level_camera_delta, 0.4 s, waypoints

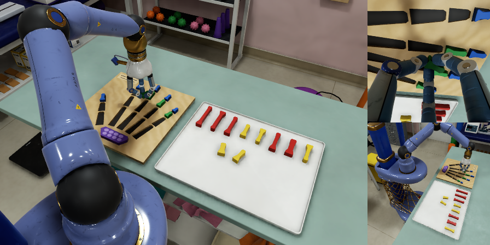R -150 673 822, 1 100 -1, 78 0 62, 10, tips 0 -11 146, 13 7 146, -12 7 146. Base. Camera 741, 0 71 71, 100 1 0

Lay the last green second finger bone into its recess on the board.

R458513553501443501490t500503498i496498498m504499499 B500500500
